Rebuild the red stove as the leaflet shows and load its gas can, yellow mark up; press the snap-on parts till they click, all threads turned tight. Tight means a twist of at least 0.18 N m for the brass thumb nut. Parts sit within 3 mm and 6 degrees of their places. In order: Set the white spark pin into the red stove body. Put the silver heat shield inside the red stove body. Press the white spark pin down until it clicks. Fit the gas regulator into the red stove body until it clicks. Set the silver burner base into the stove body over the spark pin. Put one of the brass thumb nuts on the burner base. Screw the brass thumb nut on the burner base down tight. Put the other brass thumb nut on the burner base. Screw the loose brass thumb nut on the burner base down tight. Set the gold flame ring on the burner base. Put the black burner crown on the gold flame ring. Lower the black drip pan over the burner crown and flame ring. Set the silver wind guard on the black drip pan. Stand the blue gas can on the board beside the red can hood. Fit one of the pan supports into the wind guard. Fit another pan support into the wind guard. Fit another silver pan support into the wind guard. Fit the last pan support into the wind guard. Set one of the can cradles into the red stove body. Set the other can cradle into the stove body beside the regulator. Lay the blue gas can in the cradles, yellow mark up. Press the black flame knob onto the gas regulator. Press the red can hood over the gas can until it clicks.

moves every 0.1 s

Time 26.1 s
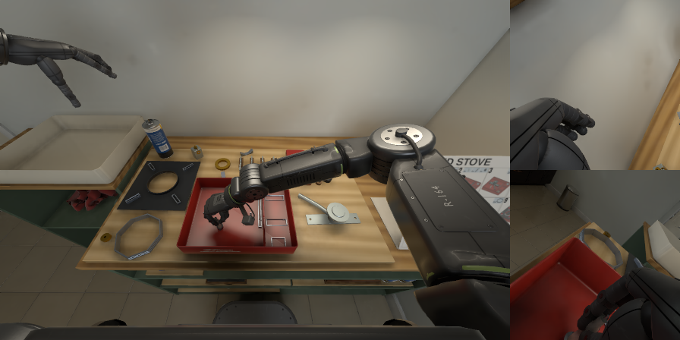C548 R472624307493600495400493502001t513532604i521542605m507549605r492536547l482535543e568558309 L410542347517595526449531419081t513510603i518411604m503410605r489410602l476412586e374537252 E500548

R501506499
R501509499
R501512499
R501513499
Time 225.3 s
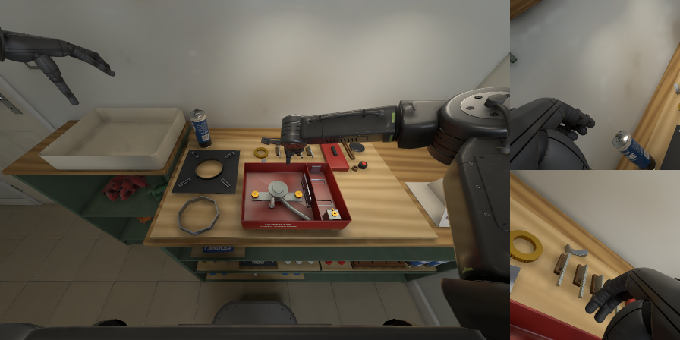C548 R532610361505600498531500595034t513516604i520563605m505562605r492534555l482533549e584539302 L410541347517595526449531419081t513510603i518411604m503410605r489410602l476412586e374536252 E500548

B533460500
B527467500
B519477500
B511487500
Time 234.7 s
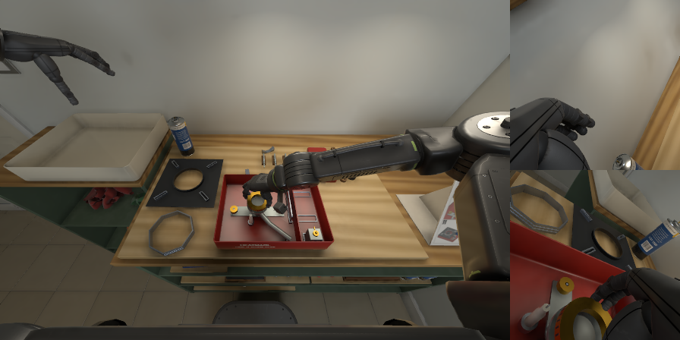C548 R502615319501600500414501551059t512505604i520578605m505576605r491536547l482535543e593546298 L410541347517595526449531419081t513510603i518411604m503410605r489410602l476412586e375536252 E500548

R501507498
R501507498
R501505499
hold
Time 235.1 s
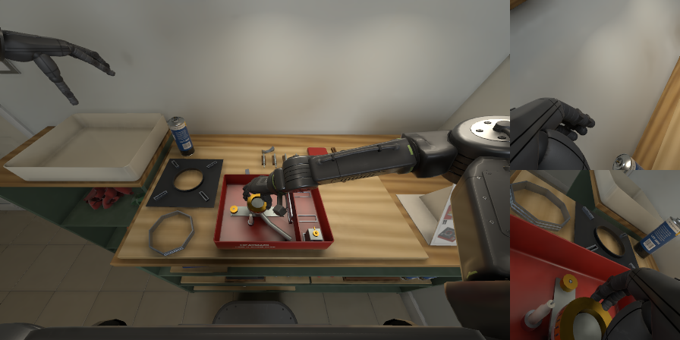C548 R502618319501600500414501551059t512505604i520578605m505576605r491536547l482535543e593548299 L410541347517595526449531419081t513510603i518411604m503410605r489410602l476412586e375536252 E500548

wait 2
Rt501512500i500494501m500493500
Rt500504500i500498500m500498500
Rt500499500i500501500m500501500
Rt500499500i500501500m500501500
Rt500498500i500502500m500502500
Rt500498500i500502500m500503500
Rt500493500i500505500m500506500r500499501l500499501
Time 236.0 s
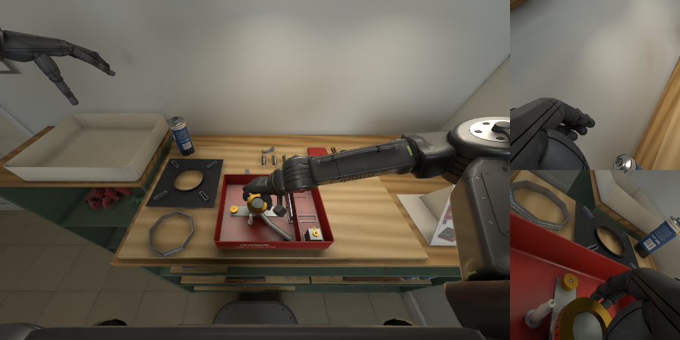C548 R502618319501600500414501551065t512502604i520580605m505579605r491536547l482535543e593549299 L410541347517595526449531419081t513510603i518411604m503410605r489410602l476412586e375536252 E500548

Rt500491500i500507500m500507500r500499504
Ri500504500m500505500r500499503l500498504
Ri499500500m500502500r500499506l500499503
Rl501499505
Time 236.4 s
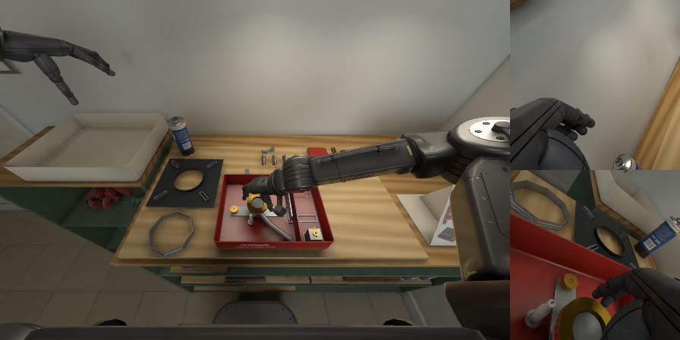C548 R502618319501600500414501551079t512494604i520585605m505585605r491534552l481533546e593549299 L410541347517595526449531419081t513510603i518411604m503410605r489410602l476412586e375536252 E500548

hold
Rr500500502l501499503
hold
Rr500500501l500500501
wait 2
R501490499t500497499i500504499m500504500
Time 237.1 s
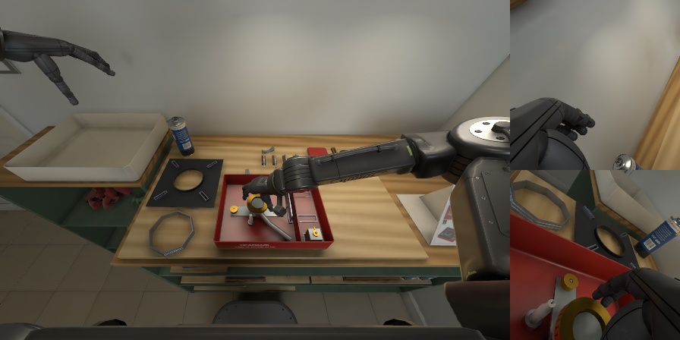C548 R502618319501600500414501551078t512494604i520585605m505585605r491534555l482533550e593549299 L410541347517595526449531419081t513510603i518411604m503410605r489410602l476412586e375536252 E500548

R502481500
R511477506500504500500
R522481514500509500500
R537488524500516501500
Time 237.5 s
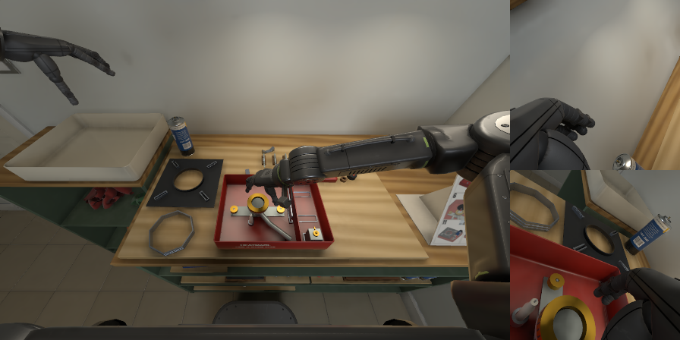C548 R507611322501600500417501556081t512491603i520588604m505588605r491534555l482533550e596545297 L410541347517595526449531419081t513510603i518411604m503410605r489410602l476412586e375536252 E500548

R548494532500520501500e529498478
R555498537500523500500e528499477
R557499539500524500500e523500479
R557500540501525499500
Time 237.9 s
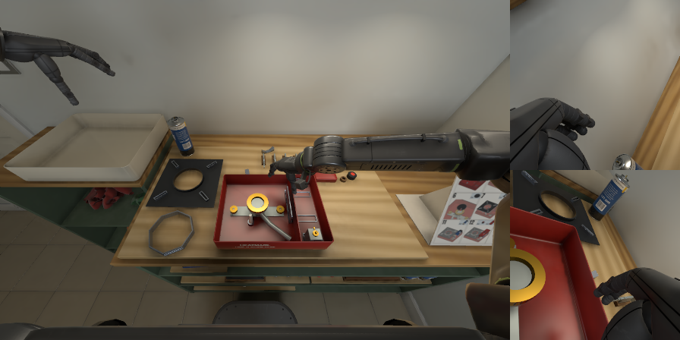C548 R524610335500600499435500576081t512491603i520588604m505588605r491534555l482533550e605544289 L410541347517595526449531419081t513510603i518411604m503410605r489410602l476412586e374536252 E500548

R557500540501525500500
R558500539501524499500
R558500539500524500500
R558500539500525500500e507501492
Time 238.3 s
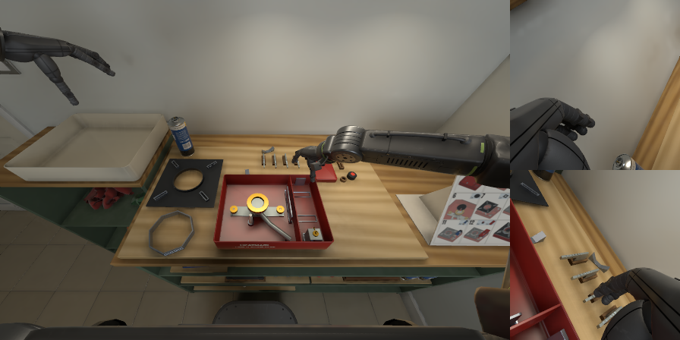C548 R542611347500600500457500590081t512491603i520588604m505588605r491534555l482533550e611546283 L410541347517595526449531419081t513510603i518411604m503410605r489410602l476412586e374536252 E500548

R558500539500525500500
R558499539501525499500
R557500539501525499500
R557502540501524499500
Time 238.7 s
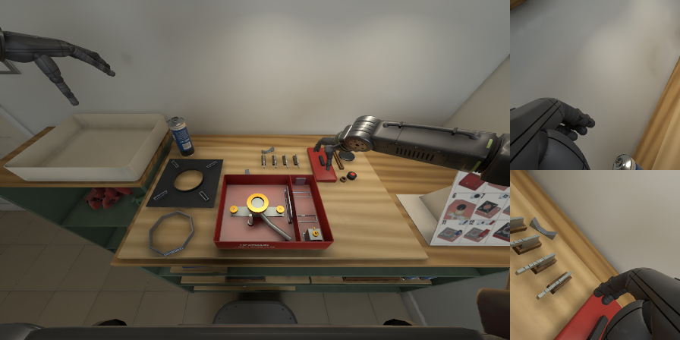C548 R561611361499600500485500599081t512491603i520588604m505588605r491534555l482533550e612547281 L410541347516595526449531419081t513510603i518411604m503410605r489410602l476412586e374536252 E500548

R556506539501524499500e491502511
R556509539501524499500e488506515
R555513538501525499500e484508519
R554517538501525499500e480514523
